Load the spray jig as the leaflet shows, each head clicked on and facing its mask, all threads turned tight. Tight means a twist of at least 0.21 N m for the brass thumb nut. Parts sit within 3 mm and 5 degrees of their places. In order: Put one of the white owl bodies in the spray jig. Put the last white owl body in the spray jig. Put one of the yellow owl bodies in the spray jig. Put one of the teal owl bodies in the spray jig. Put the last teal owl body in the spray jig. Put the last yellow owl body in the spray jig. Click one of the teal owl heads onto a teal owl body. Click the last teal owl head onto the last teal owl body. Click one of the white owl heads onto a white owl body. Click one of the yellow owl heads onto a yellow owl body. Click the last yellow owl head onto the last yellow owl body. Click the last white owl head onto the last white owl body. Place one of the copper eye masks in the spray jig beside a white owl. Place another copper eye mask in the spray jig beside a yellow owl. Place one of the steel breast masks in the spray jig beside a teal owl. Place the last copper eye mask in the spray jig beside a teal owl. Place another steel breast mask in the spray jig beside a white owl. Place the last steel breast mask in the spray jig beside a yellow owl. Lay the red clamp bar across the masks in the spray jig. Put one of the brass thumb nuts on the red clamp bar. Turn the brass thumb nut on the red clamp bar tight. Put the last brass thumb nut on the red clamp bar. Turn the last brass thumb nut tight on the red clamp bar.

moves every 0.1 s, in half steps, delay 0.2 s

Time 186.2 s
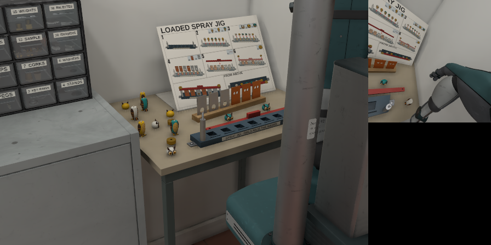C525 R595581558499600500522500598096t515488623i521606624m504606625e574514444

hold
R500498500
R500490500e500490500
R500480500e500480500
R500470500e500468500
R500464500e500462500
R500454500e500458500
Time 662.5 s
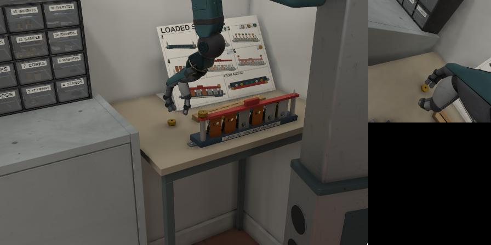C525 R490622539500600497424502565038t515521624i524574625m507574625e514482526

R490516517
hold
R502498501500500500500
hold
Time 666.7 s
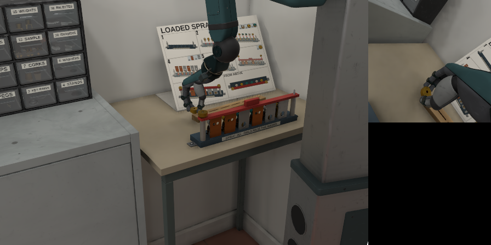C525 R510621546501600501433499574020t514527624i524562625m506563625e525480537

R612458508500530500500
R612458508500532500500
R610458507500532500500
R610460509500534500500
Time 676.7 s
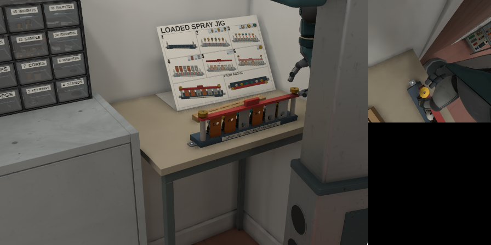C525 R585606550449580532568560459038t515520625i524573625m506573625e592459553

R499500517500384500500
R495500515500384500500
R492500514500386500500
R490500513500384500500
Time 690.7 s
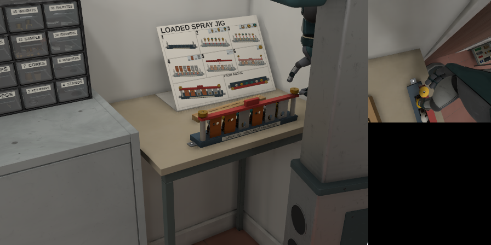C525 R585606550443580521575560474038t515520625i523573625m506573625e593459553

R495500515500384500500
R494500515500384500500
R490498513500384500500
R488498512500384500500
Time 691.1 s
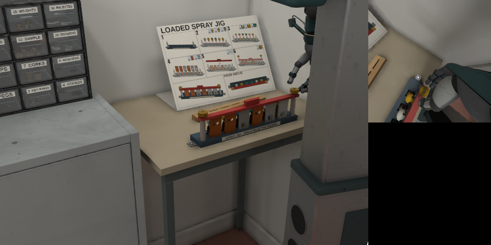C525 R584606551447580472571560538038t515520625i523573625m506573625e593459553

R485500509500386500500
R485500504498384499500
R484500502498386499500
R484500497500386500500
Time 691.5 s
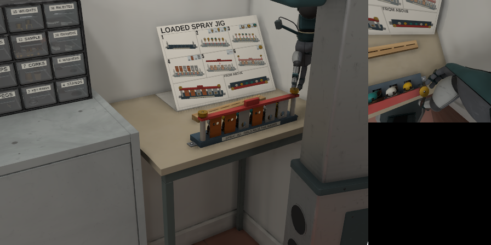C525 R583606552485580442520560577038t515520625i523573625m506573625e587459554

R485500494500386500500
R486500492500384500500
R487500490500384500500
R490500487500384500500
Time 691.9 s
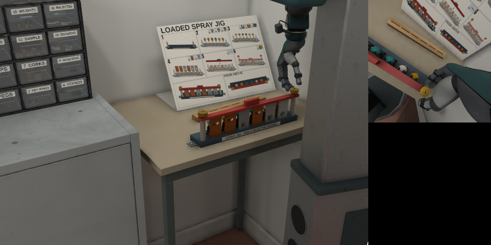C525 R582606552533580449457560567038t515520625i523573625m506573625e579459554

R494500484498384499500
R497500483498386499500
R501500483500386500500
R503500484500386500500
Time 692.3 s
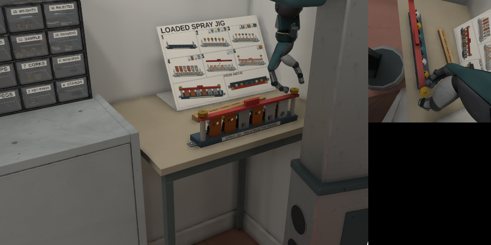C525 R581606551559580490421560513038t515520625i523573625m506573625e573459554

R507498484500384500500
R510498487500384500500
R513500490500384500500
R514500493500390500500
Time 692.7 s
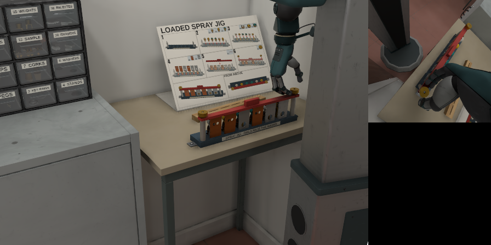C525 R581606549547580537437560450038t515520625i523573625m506573625e572459554

R513500506500418500500
R510500517500450500500
R504500515500476500500
R501500507
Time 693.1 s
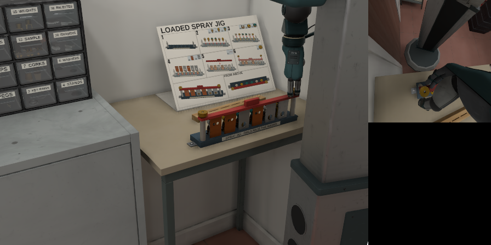C525 R583606550514580558482560422038t515520625i523573625m506573625e577459554

hold
Rm500499500
R500500504502508501500i500498500
R499500506502548501500
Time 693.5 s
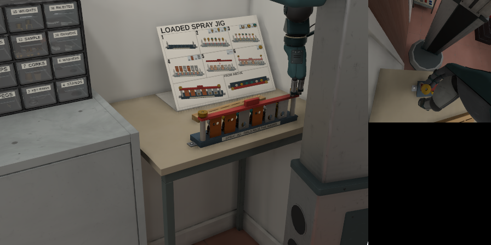C525 R583606551510580559487560421039t515520625i524575625m506574625e578459554

R497502507500590500500
R494502508500612500500m500498500
R496500509500618500500i500498500
R498500510500618500500m500497500
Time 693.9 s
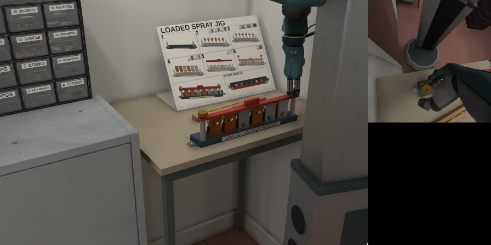C525 R583606551533580550457560432039t515520625i524574625m506575625e575459554

R500500509500618500500m500496500
R500502509501618498500
R502502510501618498500m500494500
R505502509501618498500
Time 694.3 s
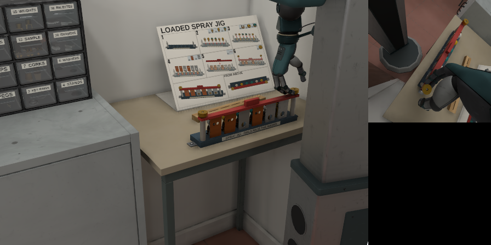C525 R583606550558580515423560478040t515520625i524574626m506576626e574458554

R508500506501618498500
R510502502500618500500m500494499
R509502500500618500500m500493499
R508502497500618500500
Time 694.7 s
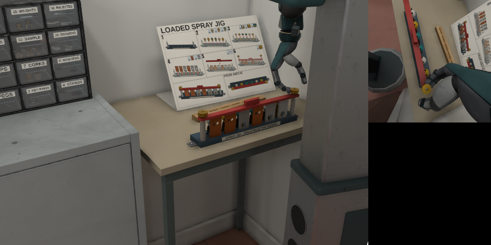C525 R583606550548579463437561548040t515520625i524575626m507576626e580459554

R509500495500618500500m500493499
R508500492500618500500m500493498
R506500492500618500500i499497500
R506502492500618500500m499493498
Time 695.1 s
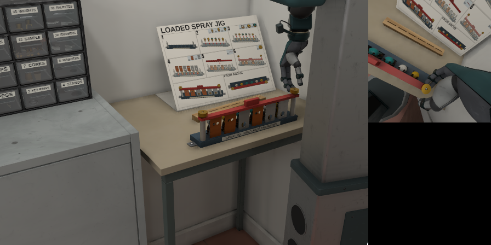C525 R583606550505580440493560580039t515520625i524574626m507574626e586458554

R505500489500618500500i499497499
R503500488500618500500i499497499m499494498
R500500489499618502500
R499500488499618502500
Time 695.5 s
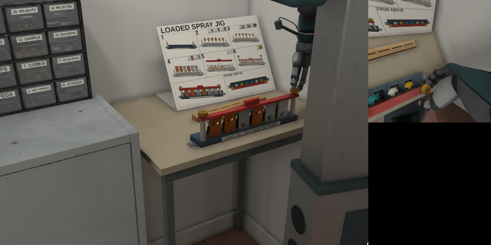C525 R583606550459580457554560559039t515520625i524574625m506574626e591458553

R496500489499618502500
R496500489499618502500
R495500491499618502500
R494500493499618502500i499496500m500493498
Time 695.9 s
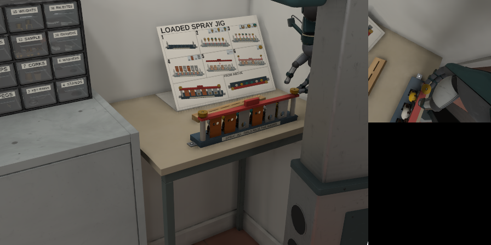C525 R582606551440580501580560500039t515520625i524574625m506574625e591459553

R492500494499618502500
R493500497499618502500
R493500497499612502500
R494500489499586502500m500493498
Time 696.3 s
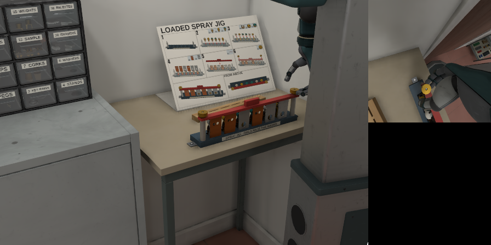C525 R583606551460579545554561442039t515520625i524574626m506574625e585460554

R497498481500554500500
R500498485500526500500
Ri500501500m500501501
Ri501503500m500505502
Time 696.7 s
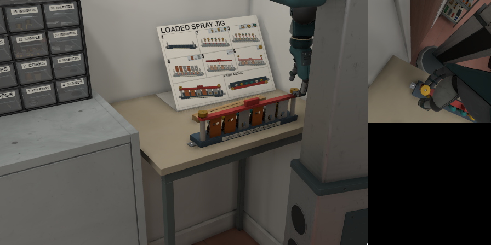C525 R583606549488579560517561423034t515520625i523571625m506568624e581460554

Rm500506502
R500500500498492499500
R506500501498454499500
R513500506500412500500
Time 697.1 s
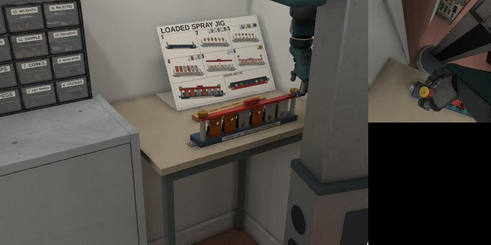C525 R583606549488579560515561422037t515520625i524573625m506572625e581460554

R516500509501390498500
R514500513501386498500
R510500513501384498500
R504500515500384500500
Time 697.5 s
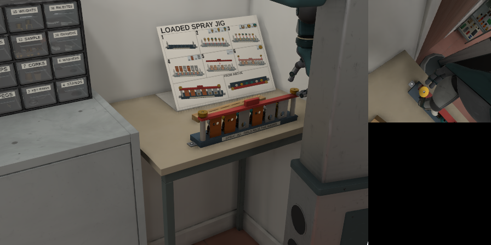C525 R584606549456580542558561446038t515520625i524573625m506574626e590460554

R502500516500384500500
R501500518500384500500
R497498516500384500500
R494498515498384499500
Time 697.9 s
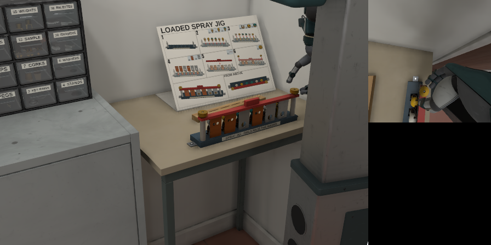C525 R585606551440580496580560506038t515520625i524573625m506574626e594459553

R490500513498384499500
R488500512500386500500
R485500509500386500500
R485500504500384500500
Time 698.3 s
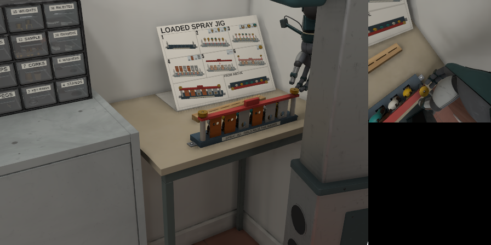C525 R584606552463580453549560563038t515520625i524573625m506574626e591459553

R483500499500384500500
R484500497500386500500
R485500495500386500500
R486500492497384501500
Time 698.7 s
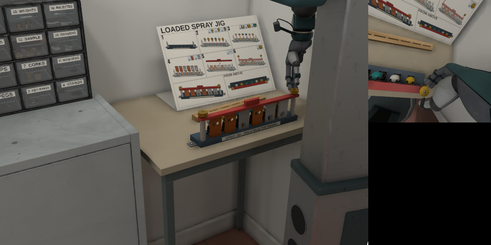C525 R582606552510580440487560579038t515520625i524573625m506574626e583459554

R488500488497384501500
R490500487500384500500
R493498486502386501500
R497498483500386500500
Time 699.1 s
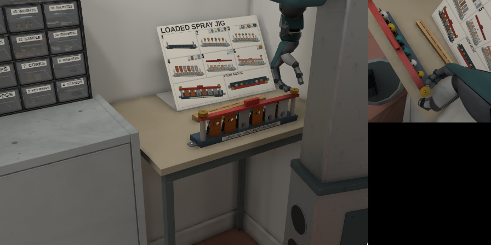C525 R581606551551579466433561543038t515520625i524573625m506574626e576459554

R501500483500386500500
R505500485500384500500
R506500485500384500500
R508500486500384500500
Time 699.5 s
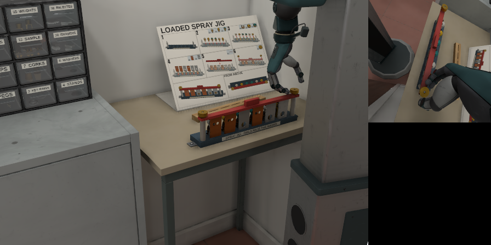C525 R581606550558580514423560480038t515520625i524573625m506574626e572459553

R512500488500386500500
R514500493500392500500
R513500506500418500500
R510500517500448500500
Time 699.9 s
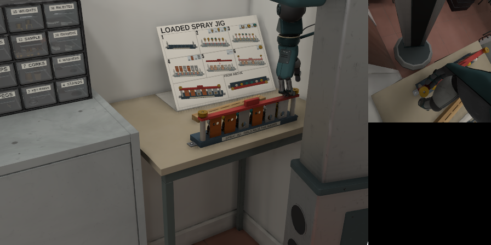C525 R582606549529580553462560430038t515520625i524573625m506574626e575459554

R506500516500476500500
hold
hold
R499500506502546501500m500499499
